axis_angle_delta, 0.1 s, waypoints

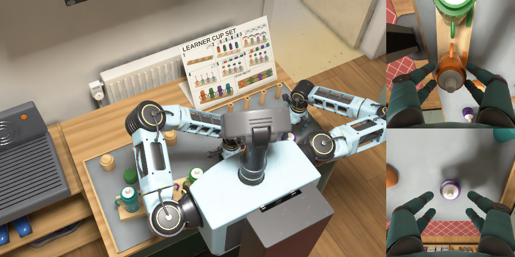R 327 -399 95, 0 0 -100, 0 -100 0, 60, tips 19 -38 131, 19 38 131, -19 38 131, -19 -38 131. L 278 -85 134, 0 0 -100, 99 -14 0, 54, tips 19 35 131, 19 -35 131, -19 -35 131, -19 35 131. Base. Camera -359 343 1403, 54 -25 -81, -45 -89 -3

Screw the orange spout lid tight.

right position: 0.0 0.0 0.0; rotation: 0.46 -0.38 -0.80 0.5; gripper: 6.0; thumb: 0.0 0.0 0.0; index: 0.0 0.0 0.0; ring: 0.0 0.0 0.0
left position: 0.0 0.0 0.1; rotation: 0.02 0.01 -1.00 0.6; gripper: 5.2; thumb: 0.0 -0.3 0.1; index: 0.0 0.3 0.1; middle: 0.0 0.3 0.0; ring: 0.0 -0.3 0.0
base: 0.0 0.0 0.0
